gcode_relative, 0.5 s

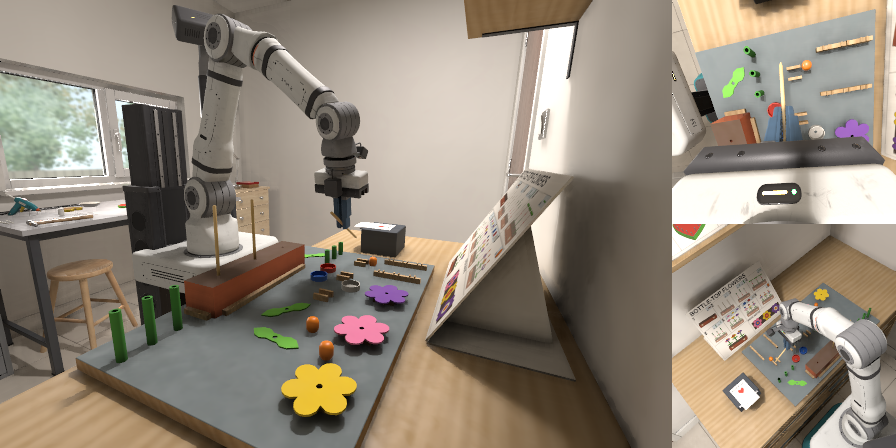R 485 -22 136, -2 23 -97, 99 -11 -4, 5. Camera 748 -665 281, -39 90 -21, 91 40 2

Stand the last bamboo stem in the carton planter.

G91 G1 X-58.1 Y-20.6 Z44.7 A-19.6 B2.6 C-3.0 S0.0
